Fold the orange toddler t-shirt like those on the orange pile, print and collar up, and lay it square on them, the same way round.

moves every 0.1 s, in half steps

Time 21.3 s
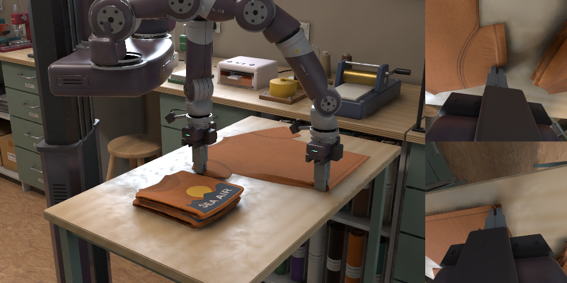C520 R567641548501600500441500419004e523528549 L491640577500600499441500419004e488512581

R497494503 L503482506503500500500
R499492504501498501500 L502478507
R499490504 L500476508
R497490503499500501500 L503474508
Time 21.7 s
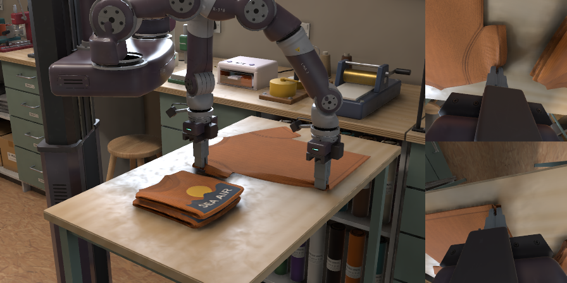C520 R567639548500600501441500419004e523527549 L492635578500600500441501419004e488508582

R499490504 L504474510
R500490506 L506474511
R502488507 L509472514499500501500
R502488507499500501500 L510470518
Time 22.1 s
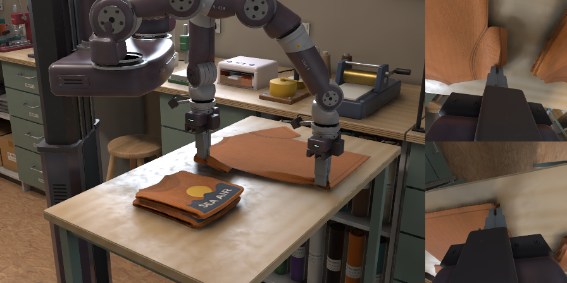C520 R567637549500600500441500419004e523526550 L494629581500600500441500419004e489502585

R502488507 L513468521497500503500
R503488508499500501500 L516468524496500504500
R506490508499500501500 L518470525494500506500
R506492508497500503500 L519474526494500506500
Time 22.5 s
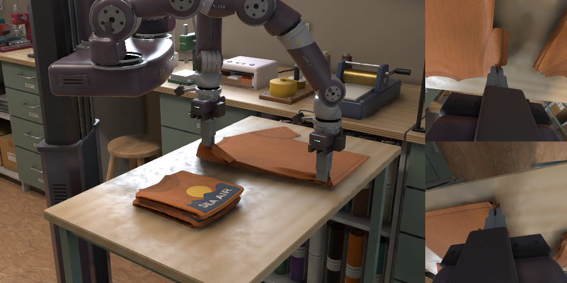C520 R568635550498600499441498419004e523525551 L497623585498600497441496419004e495495590

R503492508496500502500 L519480529494500506500
R502490510 L519482529494500503500
R503490511497500500500 L521486531494500503500
R506492511494500500500 L522486532493500504500
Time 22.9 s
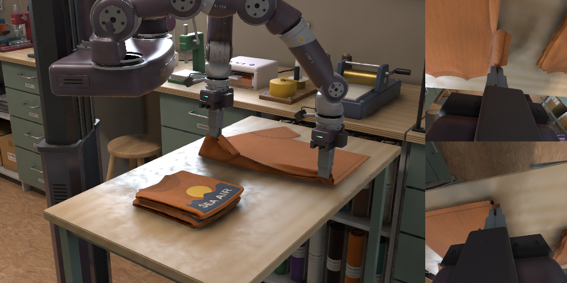C520 R570634552497600496441496419004e523525553 L502619591494600493441491420004e502491597

R506494511493500499500 L522488535492500506500
R506494511493500499500 L523490533492500506500
R506494511493500499500 L521494533492500506500
R504496510493500499500 L521496533490500507500
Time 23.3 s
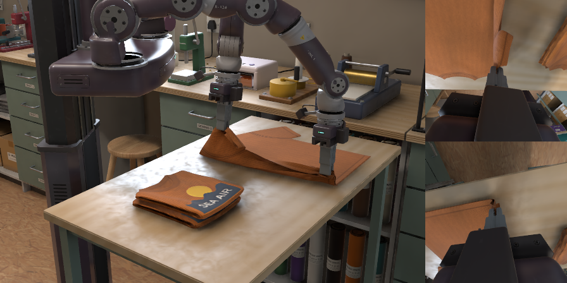C520 R571633554498600491441492419004e523526556 L507616598490598486442483420004e509490608

R503498508 L522498532490500507500
R503498508494500500500 L521502531492500506500
R503500508493502499500 L519506529493500507500
R503500508493500499500 L519508529490500507500
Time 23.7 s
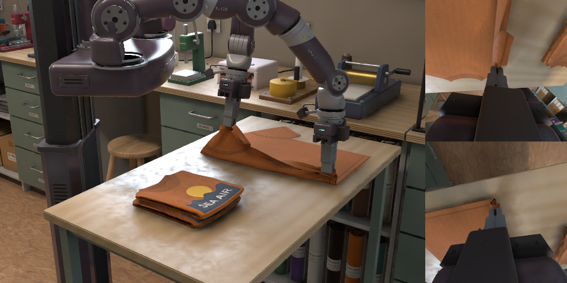C520 R573633556499599487441488420004e523527559 L511617605484596479444474422004e516492618

R504500507494500500500 L518512528490500507500
R503500506494500500500 L516514526492500506500
R500502506494500500500 L516514524492500506500
R502502504494500500500 L515512522492500506500
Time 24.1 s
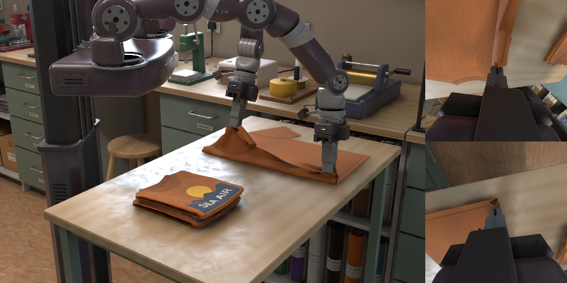C520 R574634558499598482441485421004e523529561 L516620611479594472445465424004e522496628

R500500503 L506506514
L502502504
hold
hold
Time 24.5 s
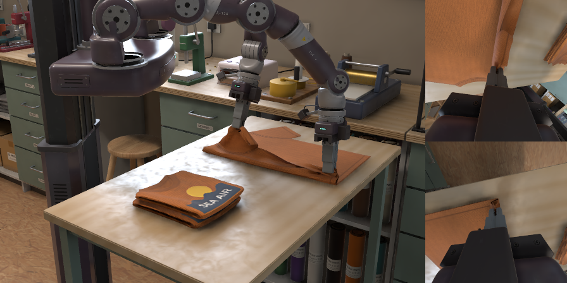C520 R574634558499598481441484421004e523530562 L517621613478593470446463425004e523498631

hold
L497498500
hold
R499498499 L497498497
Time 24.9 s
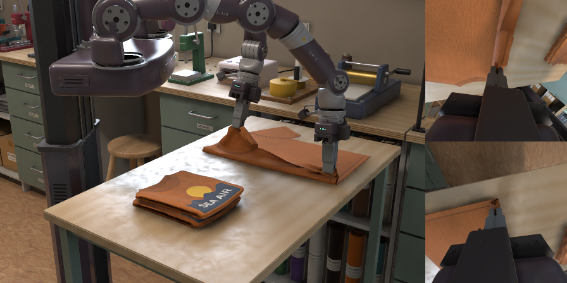C520 R574634558498598481441484421004e523530562 L517621613478593470446463425004e523498631

hold
hold
hold
R497498500
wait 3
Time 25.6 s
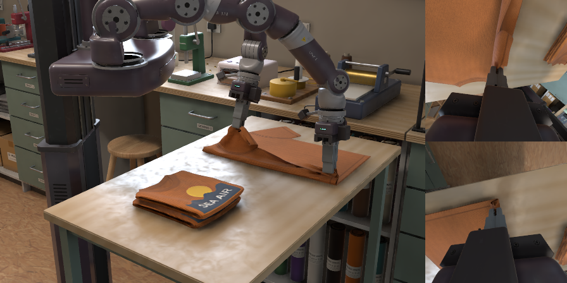C520 R574634558498598481441484421004e523531562 L517621612478593470446463425004e523498630

L500502503499500501500
R499498501499502499500 L502504507497500503500
L504506510494500503500
R500498503496500499500 L507508513494500503500
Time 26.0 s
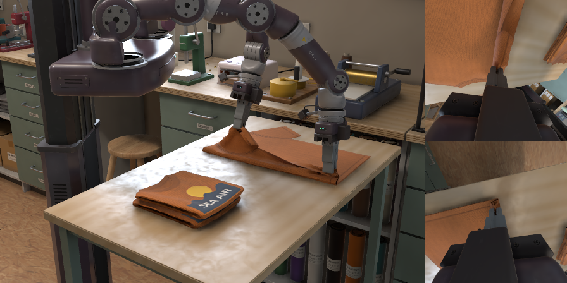C520 R574634558499598480440484422004e523531562 L518622614476591467446460426004e524499633

L507510513494500503500
R500498503497500497500 L507510513494500503500
R501500501 L509512511494500503500
R501500501496502499500 L507512513494500506500
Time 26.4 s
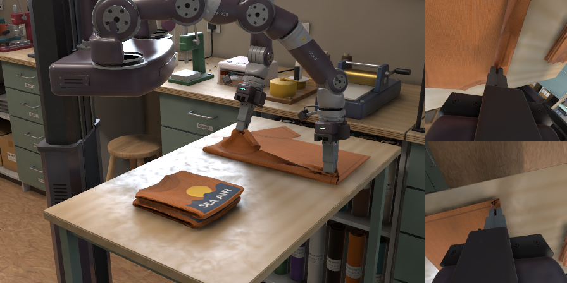C520 R575634559500598478440483422004e523531563 L520625617473589463448455428004e526503637

R500498503496502499500 L509514514494500506500
R500498503497500497500 L509514514493500504500
R500500503497500497500 L507514513494500503500
R500500503496500499500 L507514513494500503500
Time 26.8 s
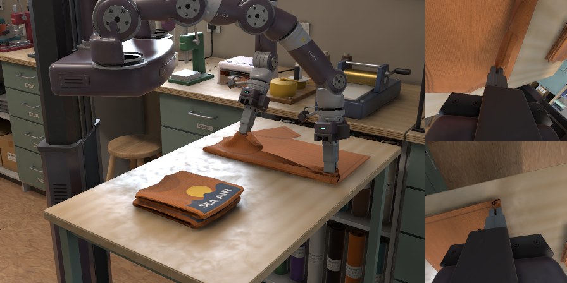C520 R575634560501597475439481423004e523532565 L522628620470586459449449430004e529509643

R500500503496500499500 L506514511493500504500
R500500503497500497500 L507516510493500504500
R500500503497500497500 L507516510496500504500
R499500501497500497500 L504514510496500504500
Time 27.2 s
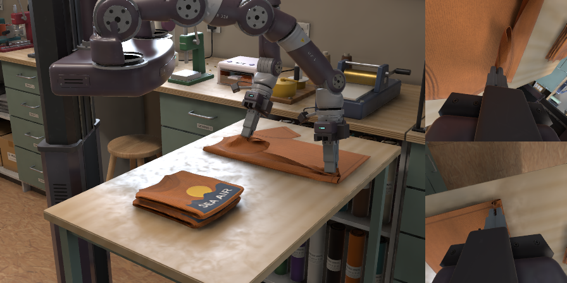C520 R576635560503596473439480423004e523533566 L524632622467583455451445433004e530514647

R499502501 L503512508
R499502501499500499500 L503510506496498502500
R499500501497500497500 L503510506496498502500
L502508504497500503500
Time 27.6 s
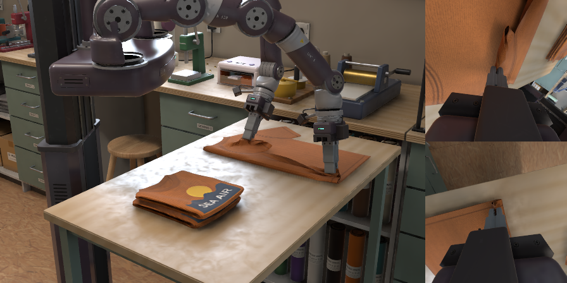C520 R576635561505596471439480423004e522534567 L525634624466581452453442434004e531519650

R499498501
L500500500
hold
hold
R500498500503500497510 L499498501500500500510
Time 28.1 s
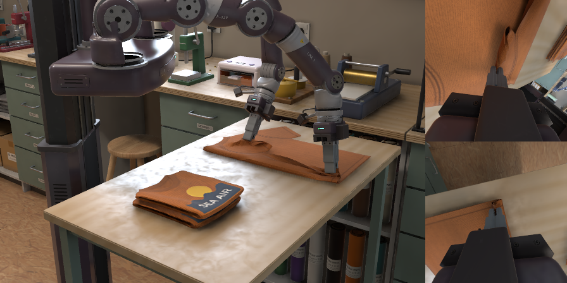C520 R576635561505596471439480423004e522534567 L525635624465581453453441434004e531520650

R503498503507498496515 L502496504501500499517
R502500504507498496500 L503496506
R502498504507498496507 L504496507503500497508
R503498506507498496500 L506496508
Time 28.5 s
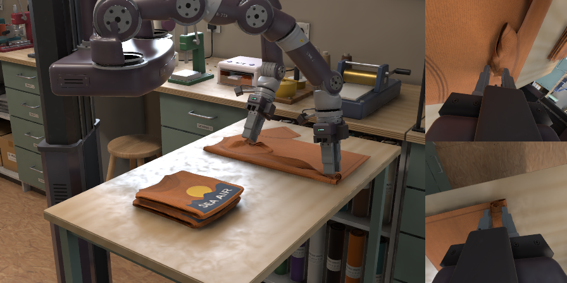C520 R577636562508597476439486422026e522532566 L526635626466582453452442434029e531519651

R503498506506498494500 L506496508503500497500
R503500506506498494500 L507496510504500496500
R503498506506498494500 L507496510504500496503
R503498506506500494500 L509494511504500496500
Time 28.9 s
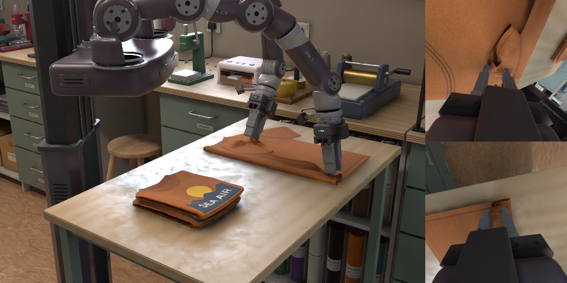C520 R578636564512597480440491420026e522531566 L528634628468584455451445432032e530518652

R504498507506500494500 L509494514507500496500
R504500507506498494500 L509494514508500494500
R504498507504498496500 L510494512508500494503
R503498506504498496500 L509492514507500496500
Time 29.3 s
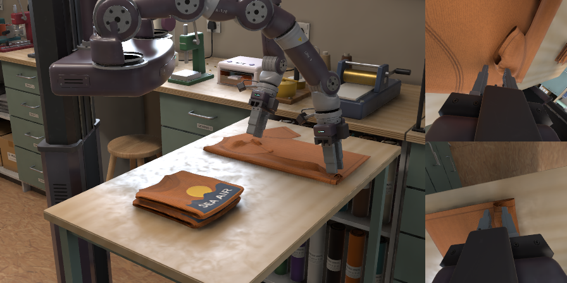C520 R580636565516597484440497420026e522530566 L530633631471587460449451429035e530515652

R502498507504498496500 L507490513506500494500
R502498507503500494500 L509488511507500493500
R504498507501500496500 L509486511510500493500
R503498506503498497500 L507482513508500494500
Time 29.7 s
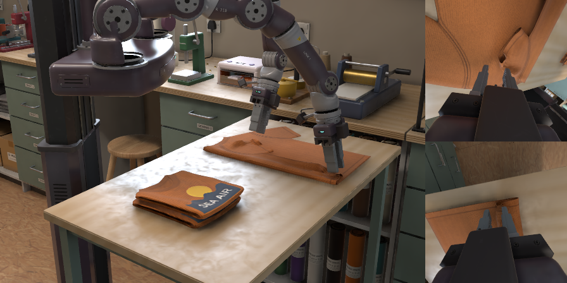C520 R581636567519597486441500419026e522530566 L533631634475590465447457427035e529511652

R503498506503498497500 L507478513508500494500
R503498506503500497500 L507476513510500493500
R503498506501500496500 L507476510510500493500
L503484506
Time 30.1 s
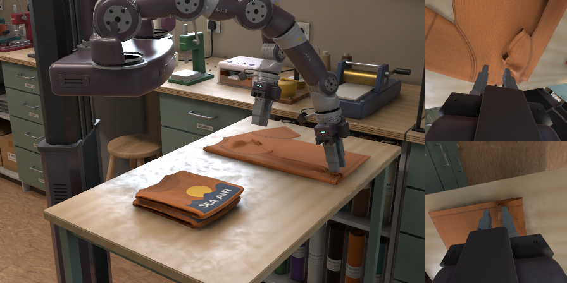C520 R582636568521597488441503419026e522530566 L535626637480594471445465424035e527505651

hold
L499498499
hold
hold
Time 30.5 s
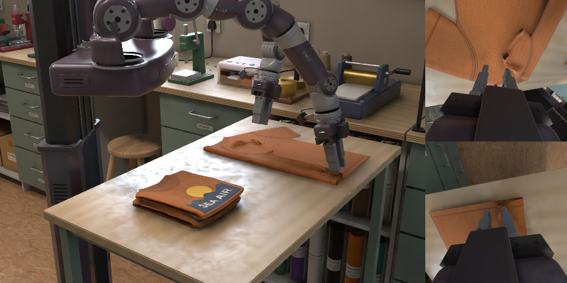C520 R582636569521597488442503419026e522530566 L535626637480594472445465424035e527504651

hold
hold
R497496497
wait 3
R502498504501500499500
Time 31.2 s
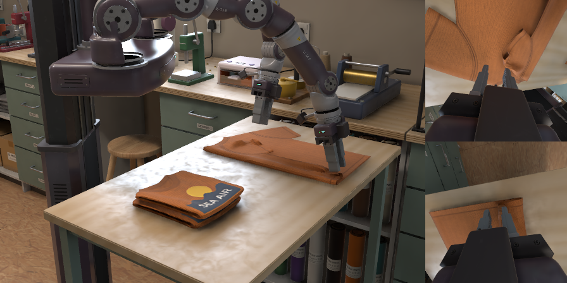C520 R582636568521597488442503419026e522529566 L535626637480594472445465424035e527504651

R503498508501498496503
R506498511501498496500
R506498511501500496504
R506498511501500496500
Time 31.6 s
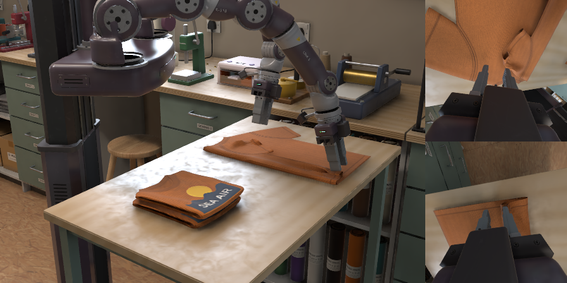C520 R583636570524597489442505418030e522530567 L535626637480594472445465424035e527504651

R506496511501498496503
R504490510
R504484507500500497503
R503474506
